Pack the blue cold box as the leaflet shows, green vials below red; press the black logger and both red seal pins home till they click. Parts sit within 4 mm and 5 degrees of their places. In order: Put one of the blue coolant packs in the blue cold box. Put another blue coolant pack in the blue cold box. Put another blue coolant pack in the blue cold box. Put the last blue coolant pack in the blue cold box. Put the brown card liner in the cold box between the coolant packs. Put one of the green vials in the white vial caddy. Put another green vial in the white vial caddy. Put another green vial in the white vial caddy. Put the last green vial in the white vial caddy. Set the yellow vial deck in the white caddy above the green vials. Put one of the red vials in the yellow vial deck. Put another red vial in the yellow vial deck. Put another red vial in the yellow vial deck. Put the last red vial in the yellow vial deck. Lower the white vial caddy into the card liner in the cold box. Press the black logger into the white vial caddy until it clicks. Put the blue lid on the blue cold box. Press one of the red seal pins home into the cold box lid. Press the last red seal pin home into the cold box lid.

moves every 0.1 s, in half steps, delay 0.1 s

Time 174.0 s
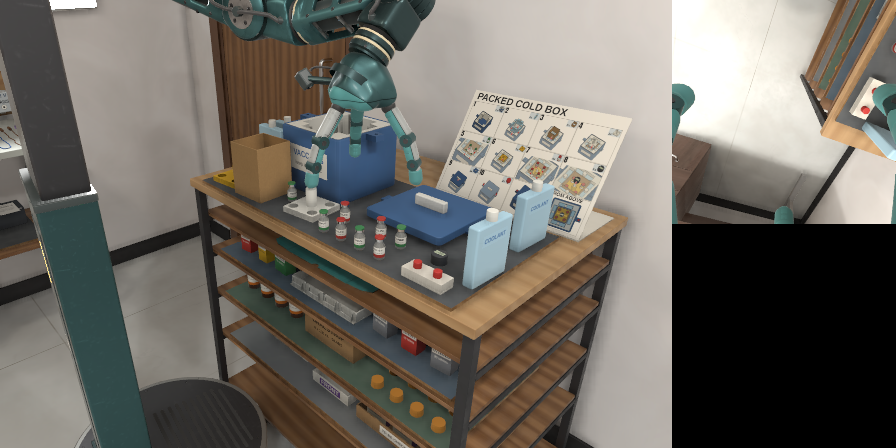C526 R512568435500600500583500556148t500416653i573542653m427542653e472517481

hold
R506506511500502500500t500506500i495497500m505497500
R520514527501506498500t500512500i490494500m510494500
R536524551500512496500t500511500i490494500m510494500
R551532572500516494500t500509500i491495500m509495500
R556538586501518492500t500506500i491495500m509495500
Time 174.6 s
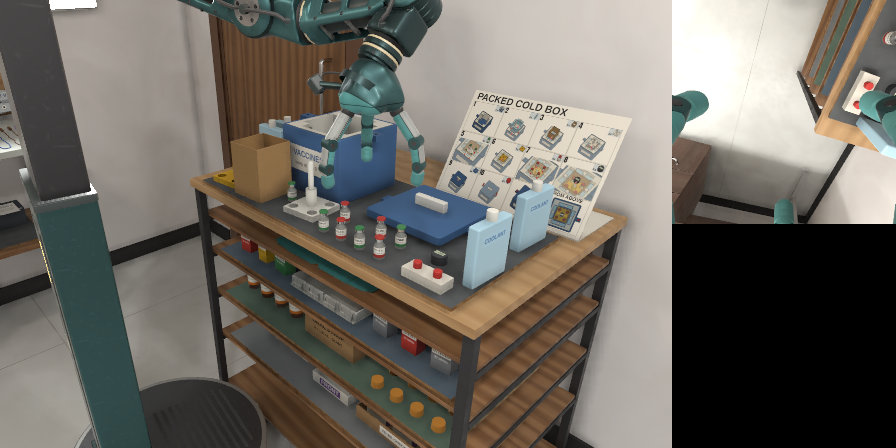C526 R518572443502600500586498551128t500427653i563536653m437536653e474516484

R556536593502520490500t500505500i491495500m509495500
R551538595502520490500t500505500i491495500m509495500
R548534596500520489500t500507500i491495500m509495500
R544534597500520489500t500508500i491495500m509495500
R542534600502520490500t500508500i490494500m510494500
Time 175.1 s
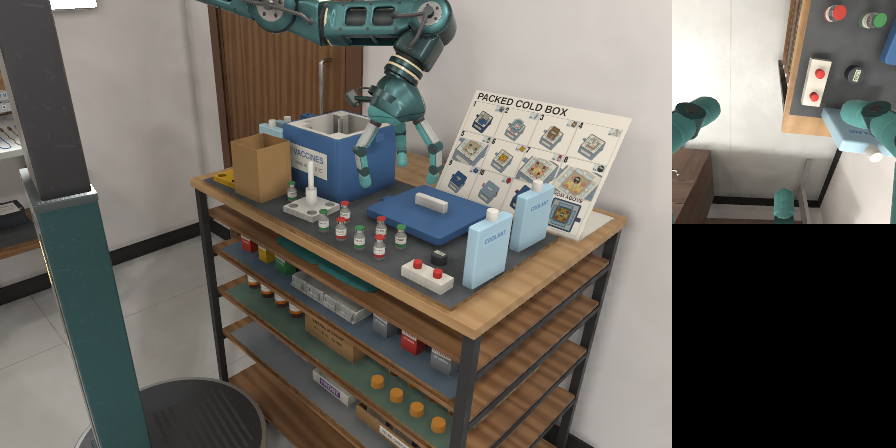C526 R532581468511599499593490535101t500437653i550529653m450529653e480515496

R539532603504520491500t500508500i490494500m510494500
R536528606502522490500t500508500i490494500m510494500
R531524609502522490500t500508500i490494500m510494500
R525522611503522493500t500508500i489494500m511494500
R522516609505524493500t500511500i489494500m511494500
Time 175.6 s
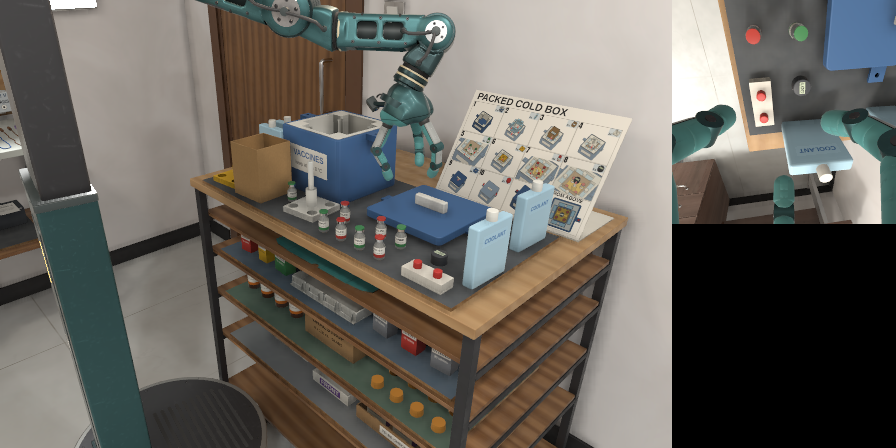C526 R542589496519598497597482516071t500450653i535520653m465520653e483519510

R517512612504524495500t500512500i489494500m511494500
R512508612503524497500t500513500i495497500m505497500
R507502614505524498500t500513499i495497499m505497499
R502496615507524498500t500507499i498499499m502499499
R497494613506524500500t500509497i485492494m515492494
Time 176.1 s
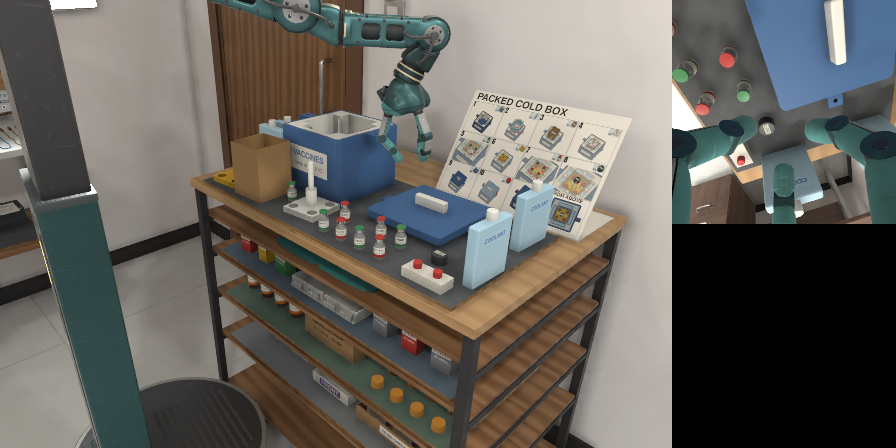C526 R545591526521598496597479493041t500468653i524514653m476514653e485519525

R492490613506526502500t500502500i499499500m501499500
R488488613506526502500t500503501
R483488614507526503500t500499501i503502502m497502502
R480490612507526503500t500511496i487493494m513493494
R474492610507526503500t500502500i502501500m498501500
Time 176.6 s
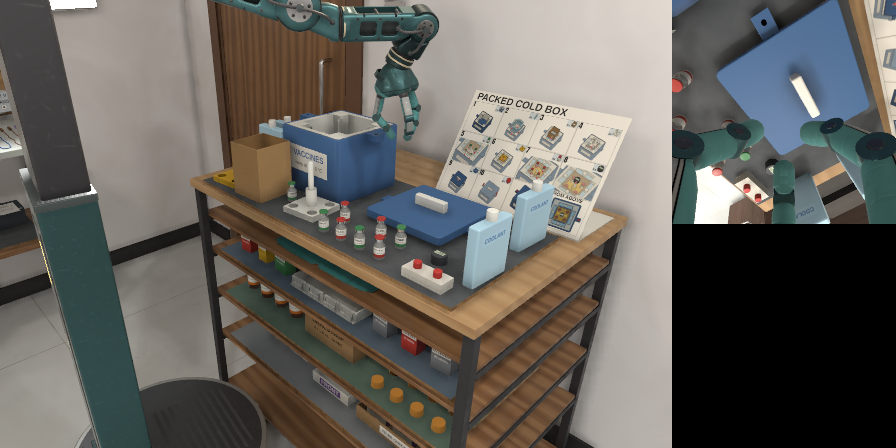C526 R542589556518598496593481469032t500473652i520512652m480512652e484520540

R468492610508526501500t500500501
R461496605508526501500
R452500601508526501500i504502502m496502502
R441502597508526501500
R430502591509524499500
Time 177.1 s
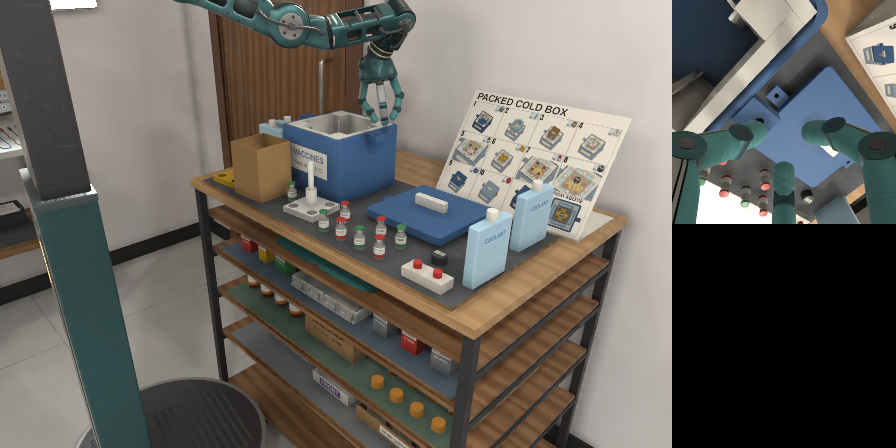C526 R531587584516599498583485447034t500475652i522513652m478513652e476529552

R422500583509524499500
R416498577509524499500
R412498571509524499500
R408498569509524499500
R407498567509524499500
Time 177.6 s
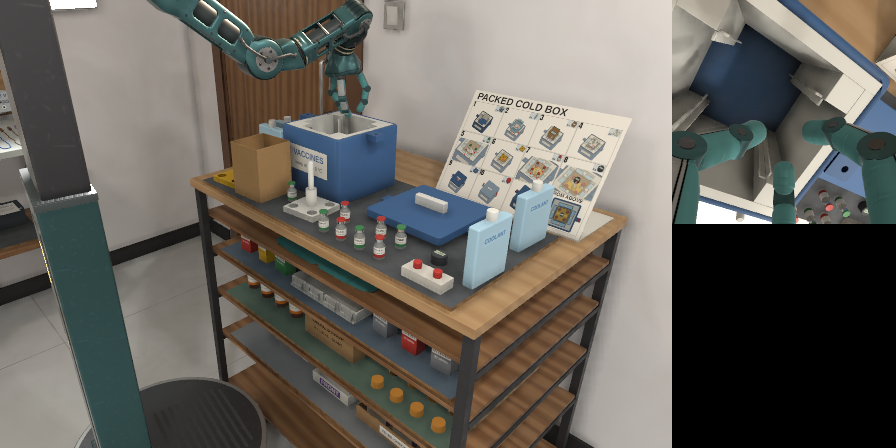C526 R510587605517598501569489429034t500475652i522513653m478513653e460547559

R408500565511524500500
R406502564511526500500
R406504564513526501500
R406508564513526501500
R407512562512526503500
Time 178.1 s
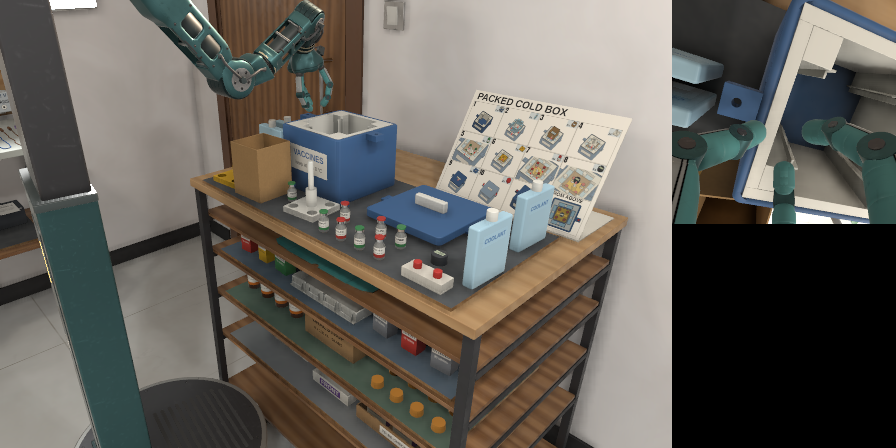C526 R485588623518598507551496414034t500475652i522513653m478513653e442559562

R405518562514526503500
R406522560516524502500
R414524556514524501500
R423524549512522503500
R441520537510516502500
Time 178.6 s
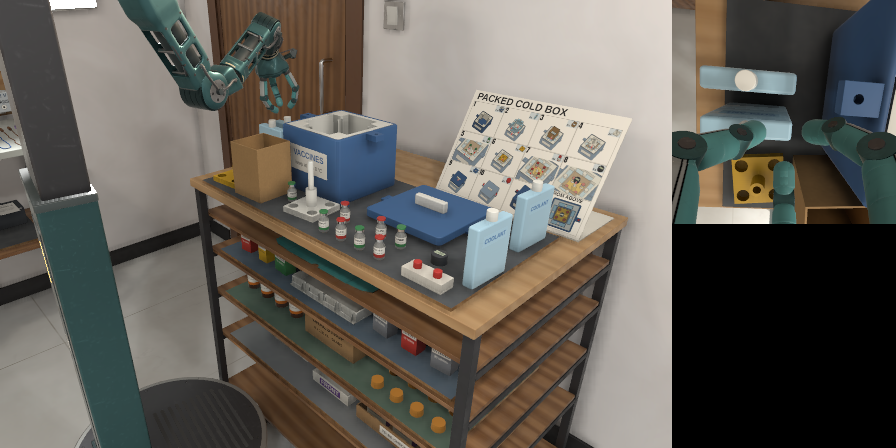C526 R461593639519597514530508405034t500475652i522513653m478513653e426566562

R462514521508510501500
R480506512506506500500
hold
hold
R501502498
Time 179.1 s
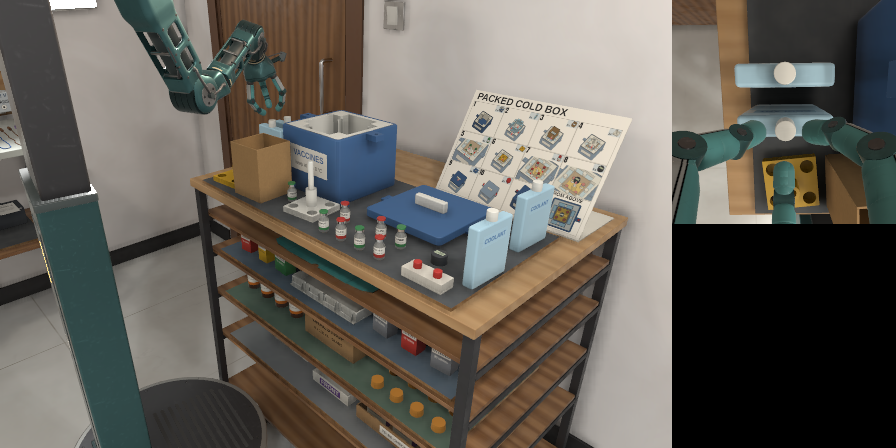C526 R453595643519597517523513403034t500475652i522513653m478513653e420568561

R501512498500498500500
R501522498
R501532496500498500500
R503538499
R501536498
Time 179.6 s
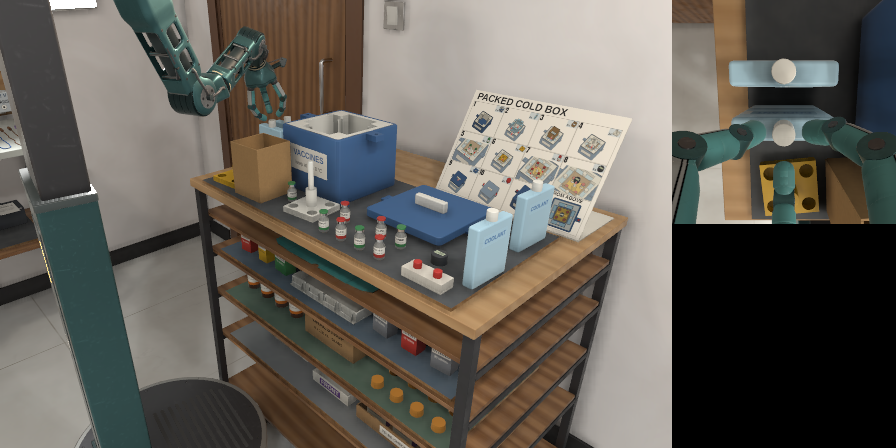C526 R453601643519597518524513404034t500475652i522513653m478513653e420568560

R500526500
R500516500
R500510500
hold
hold
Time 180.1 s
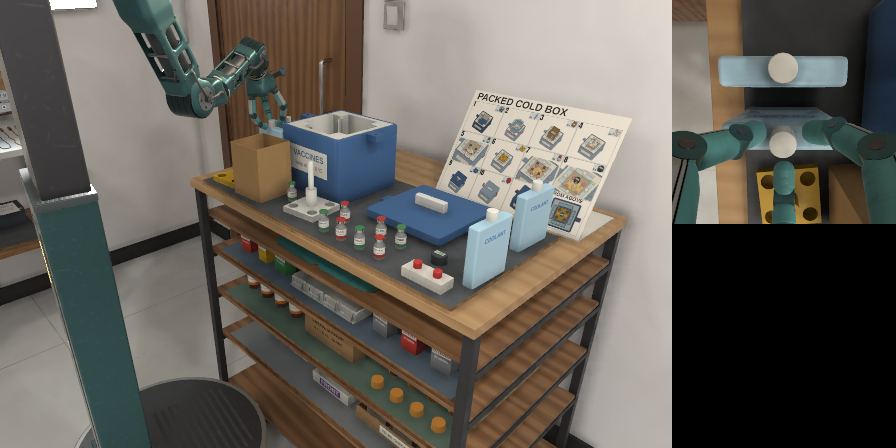C526 R453606643519597518524513404034t500475652i522513653m478513653e419569558

hold
Rt500505500i495497500m505497500
hold
Rt500505500i495497500m505497500
Rt500505500i495497500m505497500
Rt500501500i495497500m505497500
Rt500499500i495497500m505497500
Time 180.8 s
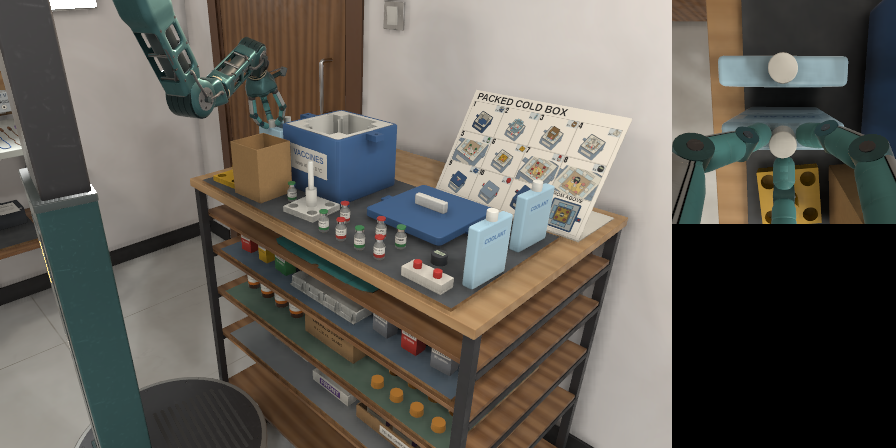C526 R453606643519597518524513404024t500479653i517510653m483510653e419569558

Ri499500499m505497499
Rm503498500
Rt500511496i487492493m511494494
Rt500518492i478487487m518489488
R500492500t500519491i477486486m520489486
R500478500
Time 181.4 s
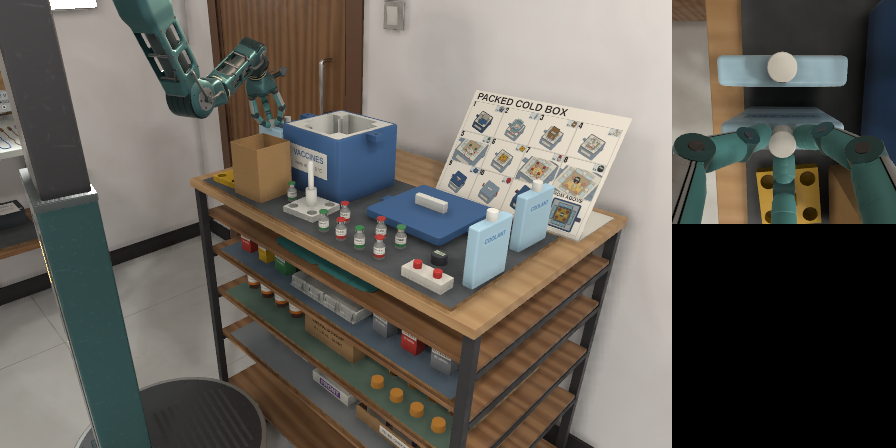C526 R453606643519597518524513404016t500480652i514508652m489507652e419569558

R501448503t500519491i477486486
R500416504500498500500t500521489i475485483m522487484
R502392505t500523487i472483480m525486481
R505384504t500524487i471483479m526485480
R511382504500498500500i471482479
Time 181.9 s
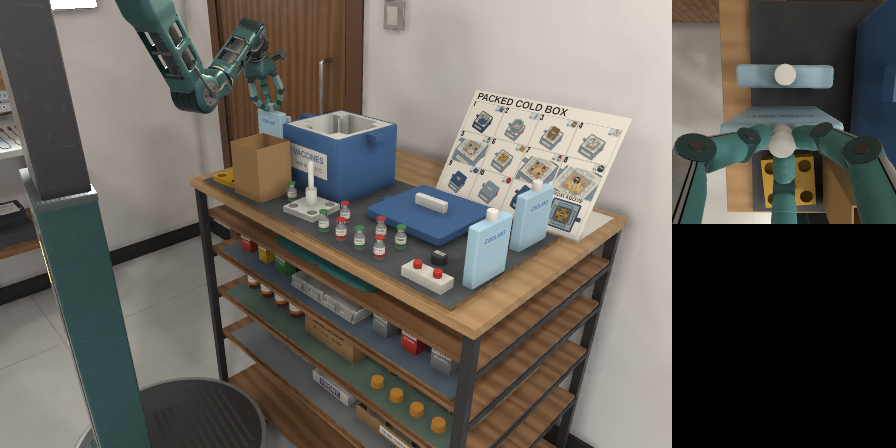C526 R454591643519597518525513404015t500481652i514508652m489506652e421567563

R519382505i472482479
R533388502
R550396498
R569414488i472482479m525485481
R589436477i472482479
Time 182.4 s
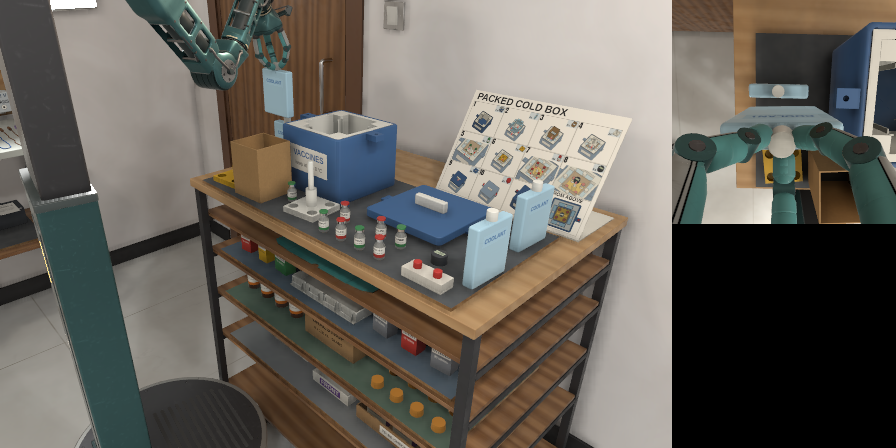C526 R461562644519597518526513404015t500481652i514508652m489506652e432555576

R601460466i472482479
R604480459i472482479
R604494455i472482479m525485481
R603500450i472482479m525485481
R601504449501502498500i472482479m525485481
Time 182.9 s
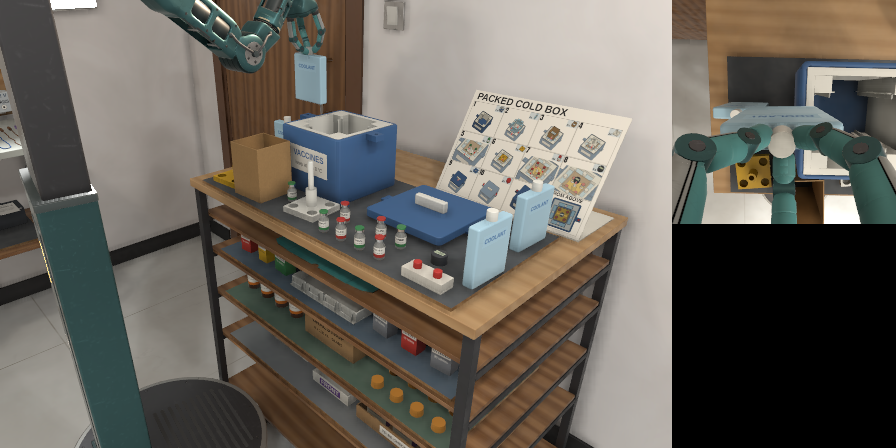C526 R486553636518597518526513404015t500481652i514508652m489506652e449546574

R600508447i472482479m525485481
R592510450i472481480m525485481
R582510455500502500500i473481480m525485481
R561508464i473481480m525485481
R540504475i473481479m525485481
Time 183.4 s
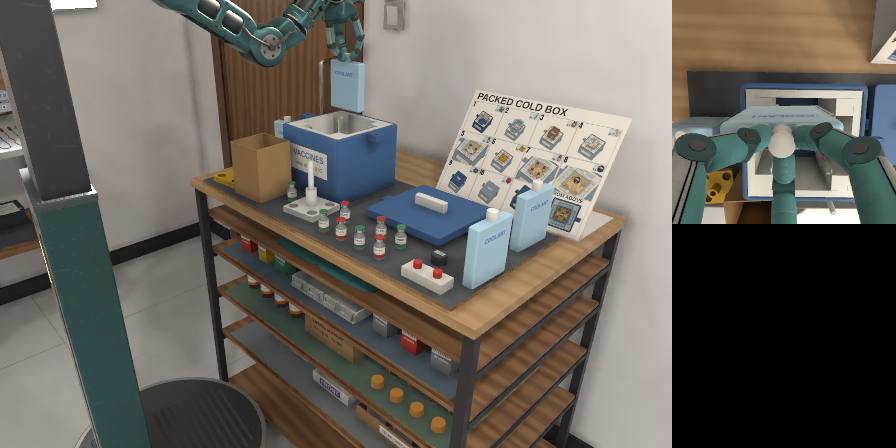C526 R512556623519597518525513404015t500481652i514508653m489506652e461541566

R520500486t500524486i473481479m525485481
R508498495i473481479m525485481
Ri473481479m525485481
Rt500524487i473481479m525485481
Ri473481479m525485481
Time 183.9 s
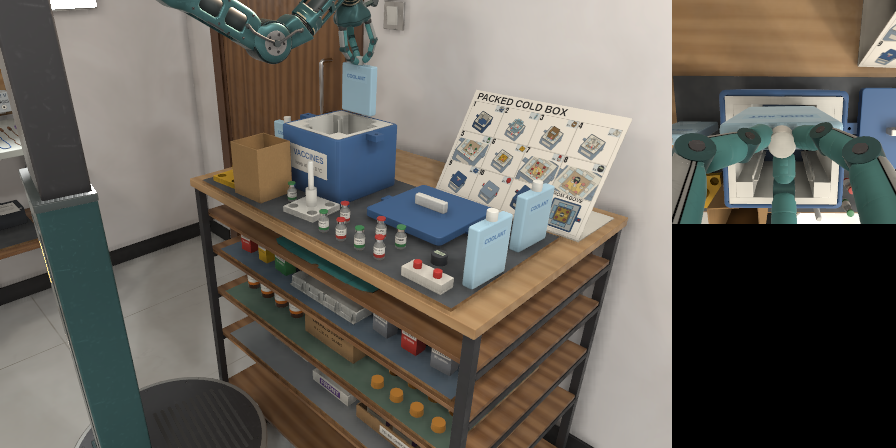C526 R518557620519597518524513404015t500481652i514508653m489506652e464539563

R499498497i473481479m525485481
Ri473480479m525485481
Ri473480479m525485481
Ri473480479m525484481
R498494499i473480479m524484481
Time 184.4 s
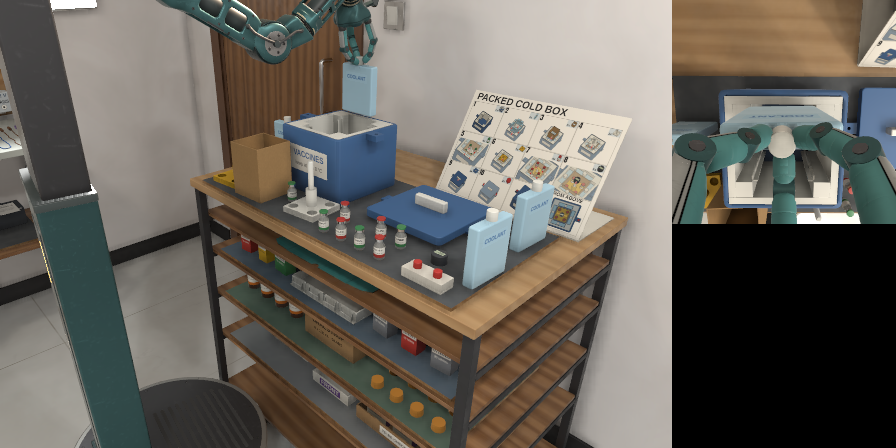C526 R518557619519597518524513404015t500481652i514508653m489506652e464539563

Ri473480479m524484481
Ri473480479m524484481
Ri473480479m524484481
Ri473480479m524484481
R498500499i473480479m524484481
R499508497501502498500i473480479m524484481
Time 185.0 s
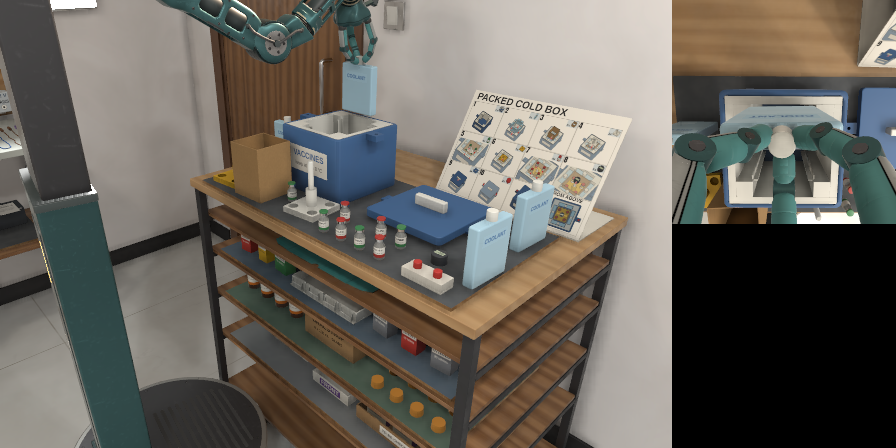C526 R518556619519597518524513404015t500481652i514508653m489506652e464539563

R499518497499504497500i473480479m524484481
R499524497i474480479m524484481
R498526499i474479479m524484482
R498526499i474479479m524484482
R498528499i474479479m524484482
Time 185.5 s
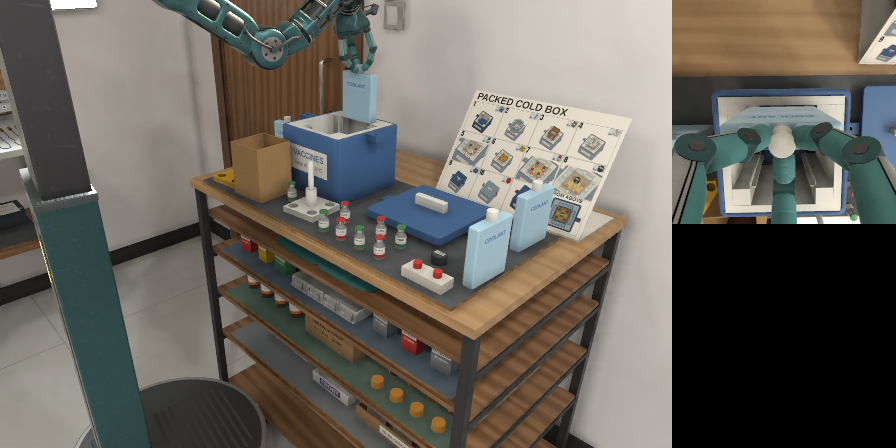C526 R518563619520597517523512403015t500481652i514508653m489506652e462542563

R498540499i474479479m524484482
R498556499i474479479m524484482
R500572500i474479479m524485482
R499584497i474479479m524485482
R499586497i474479479m524485482
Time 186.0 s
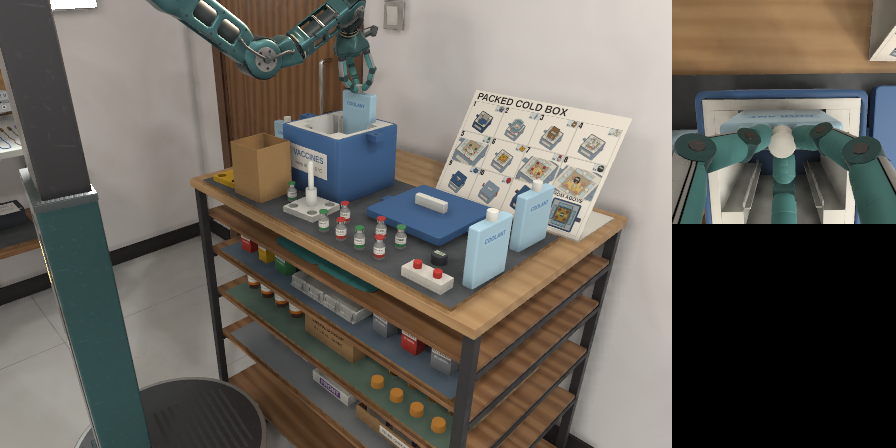C526 R518578619520597516523512403015t500481652i514508653m489506652e459547560

R498580499i474479479m524485482
R498566499t501524486i474479479m524485482
R498550499t501524486i474479479m523485482
R498536499t501524486i474479479m523485482
R500524500t501524486i474479478m523485482
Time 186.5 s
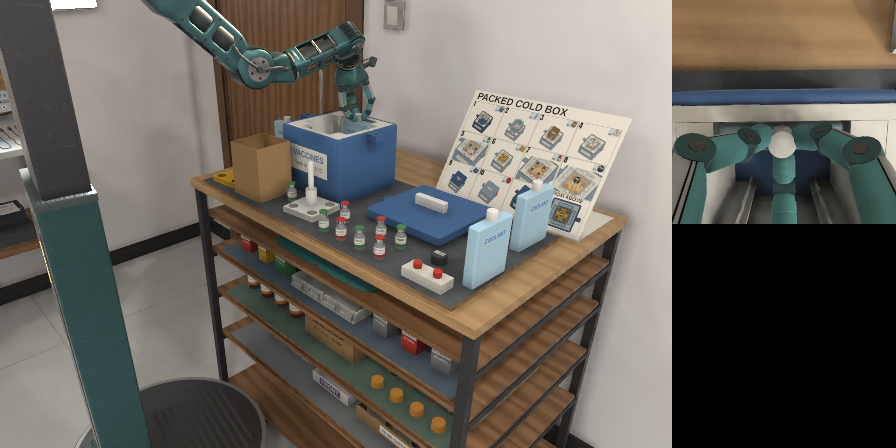C526 R518596619520597517523512403015t500481652i514508653m489506652e455552558

R500514500i474479479m523485483
R499508497i474479479m523485483
Ri474479479m523485483
Ri474479479m523485483
R500496500i474479479m523485483
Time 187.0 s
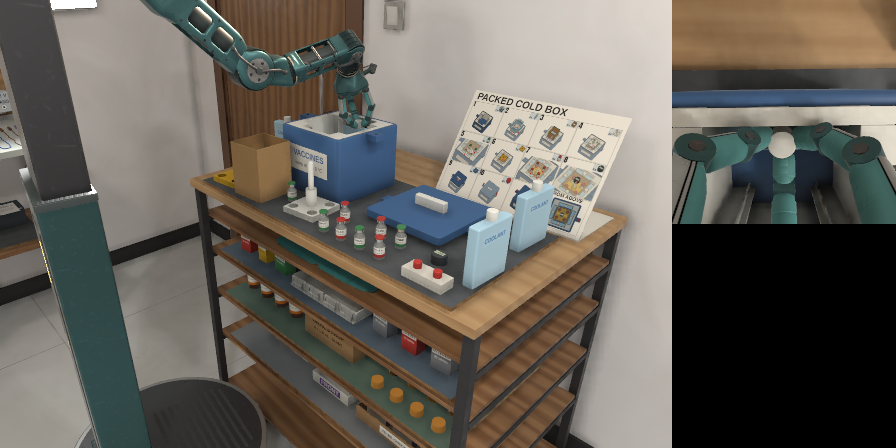C526 R518600619520597517523512403015t500481652i514508653m489506652e454553558

Ri474479479m523485483
R500498500t501519491i479484486m518488488
Rt500506497i493494496m506496496
R498496499t500499500i501500500m499500500
R498494499t500499500
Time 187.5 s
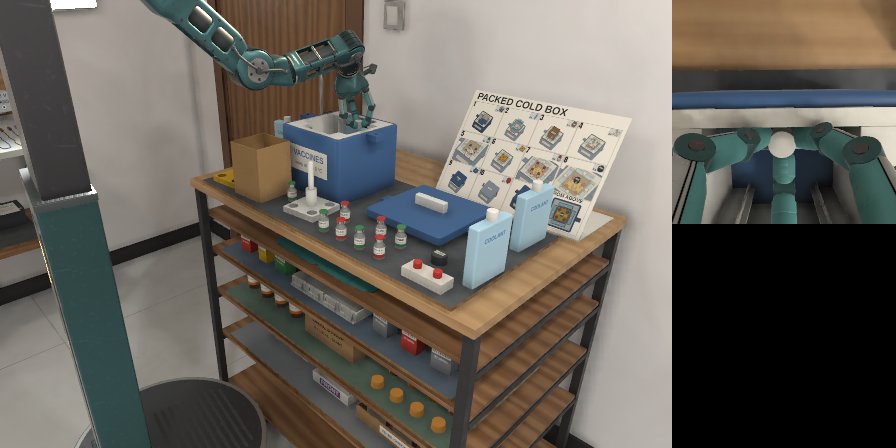C526 R518600619520597517523512403015t500481652i514508653m489506652e454553558

Rt500499500i501501500m499501500
Rt500498499i501501499m498501499
Rt500495499i506503499m494504499
Rt500492500i508504499m491505500
R500498500t500492500i506503500
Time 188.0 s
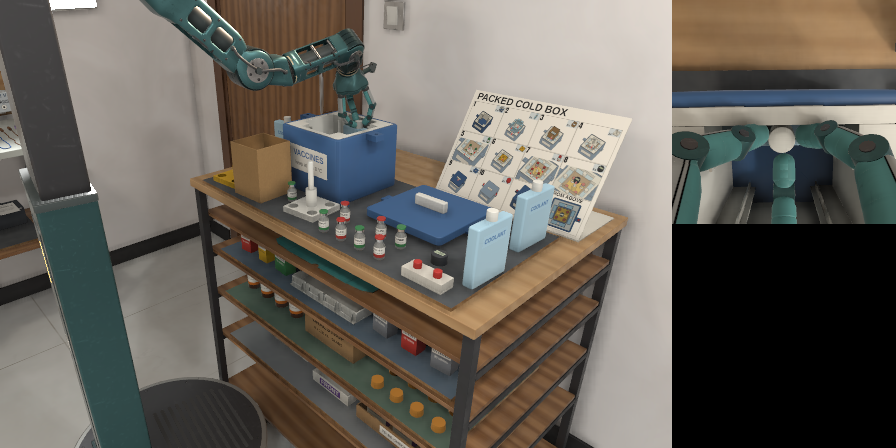C526 R518599619520596517523512403022t500477652i517510653m486508651e454553558

R502486501t500492501m495503501
R504472501500502500500t500493501
R507448498499504502500t500497501i499500500m501500500
R514430491499508504500t500506499i491495497m509495497
R531434471495520509500t500517495i481489491m519489491
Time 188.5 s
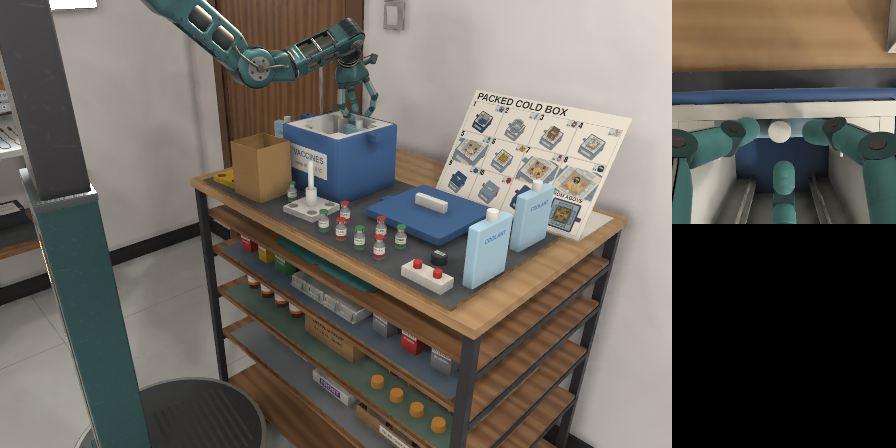C526 R519591618520597516521512403037t500469652i522513652m479512652e455552558

R546448454492530514500t500500501i502501501m498501501
R554462444493536517500t500497501i505503502m494504502
R554474439493536517500t500494503i512507505m488507505
R553482441493536517500
R551486441492536514500i503502501
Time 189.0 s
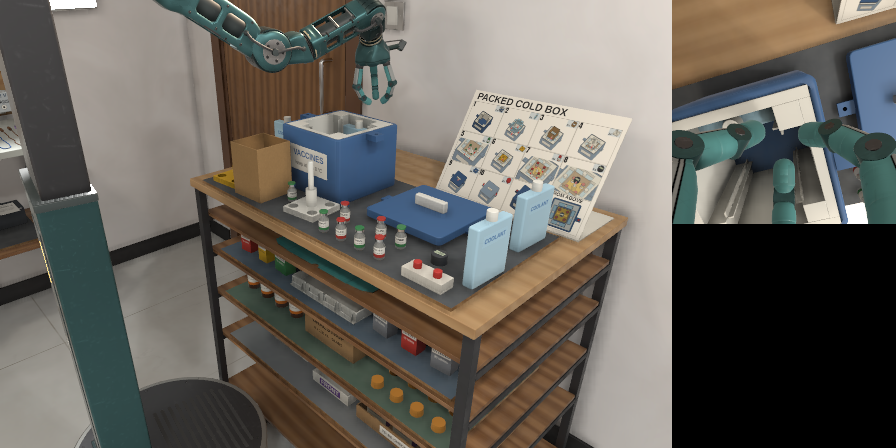C526 R531580605510599506492507401032t500474652i520512652m480512652e465543557

R545488445493534512500
R538490453494530510500
R526492465495520507500
R515496478499512504500
R505498491499506502500
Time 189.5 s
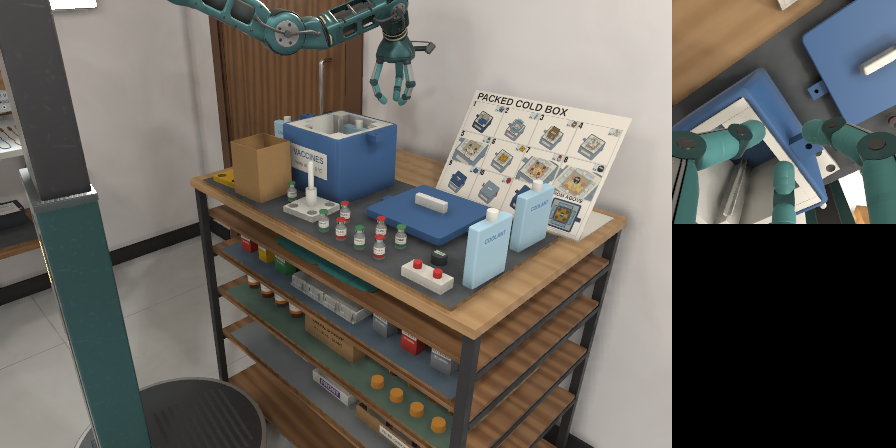C526 R540578593500600500467500406034t500474652i522513653m478513652e473533553

hold
hold
R500500500
hold
B500500496
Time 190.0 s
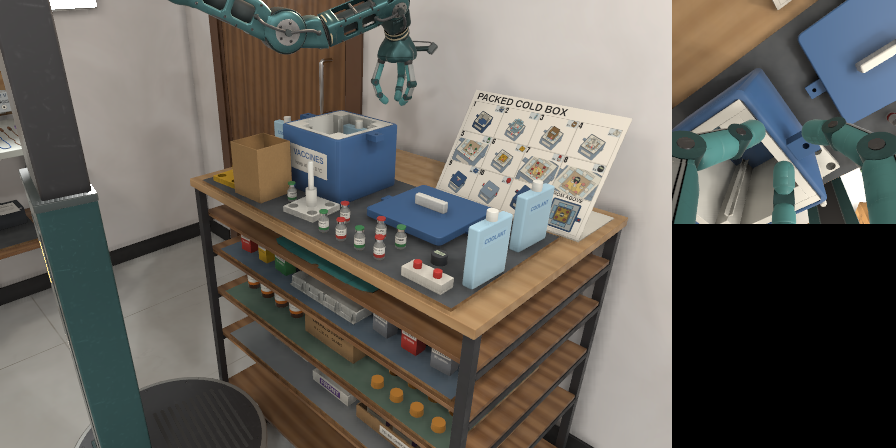C526 R541578592500600500465500406034t500474652i522513653m478513652e474532553

B500500490
B500500482
B500500474
R501500498 B500500466
R501500496 B500500460
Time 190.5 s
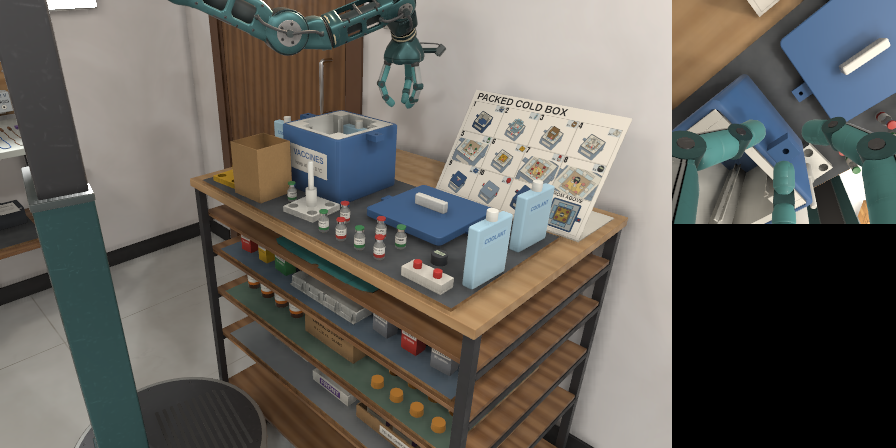C526 R545578583500600500459500409034t500474652i522513653m478513652e476532549

B500500454
B500500448
B500500441
B500500436
R501500498 B500500431
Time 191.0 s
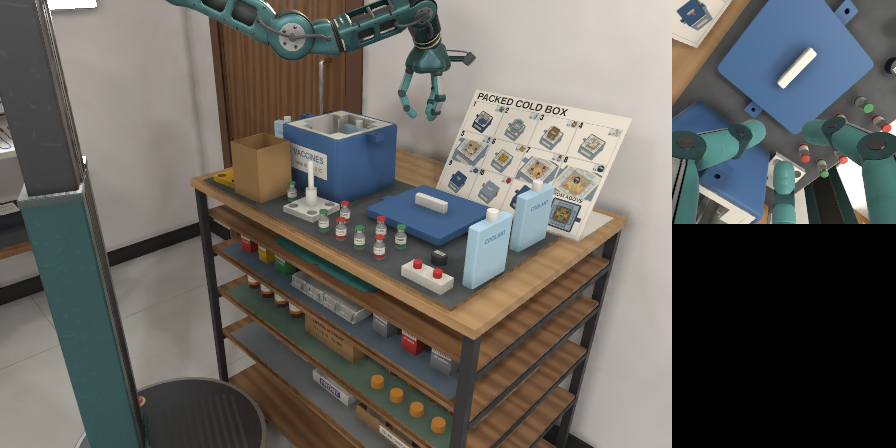C526 R555578552500600500443500418034t500474652i522513653m478513652e480532532

B500500427
R499500497 B500500423
B500500420
B500500417
B500500415
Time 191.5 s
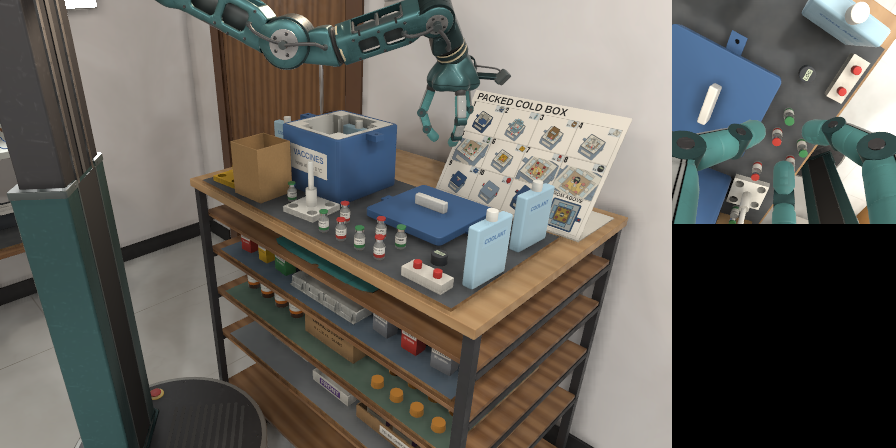C526 R559578504500600500423500437034t500474652i522513653m478513652e482532506

R500498500 B500500413
B500500413
B500500414
B500500414
B500500415
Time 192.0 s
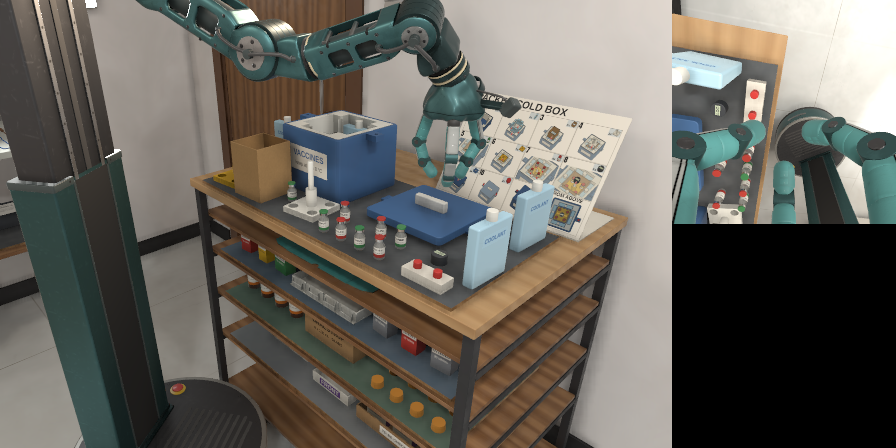C526 R547578451500600500407500464034t500474652i522513653m478513652e474532477

B500500418
B500500421
B500500424
B500500428
B500500432
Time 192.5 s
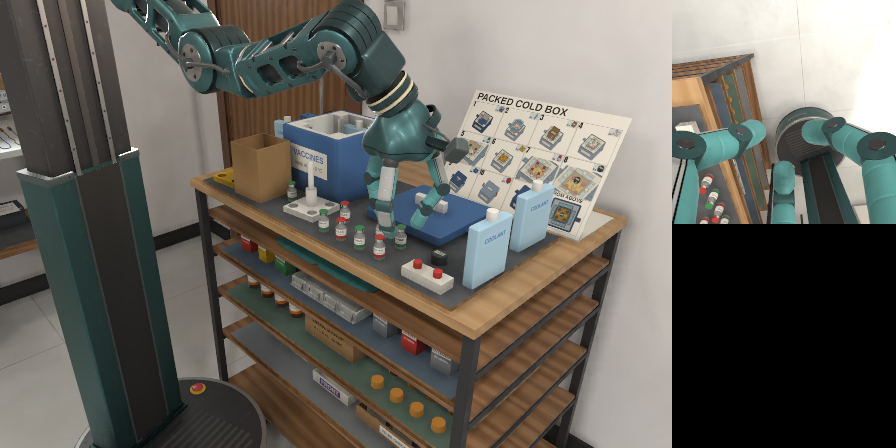C526 R524577411500600500400500490034t500474652i522513653m478513652e459532454

B500500437
B500500443
R501500503 B500500450
B500500456
B500500463
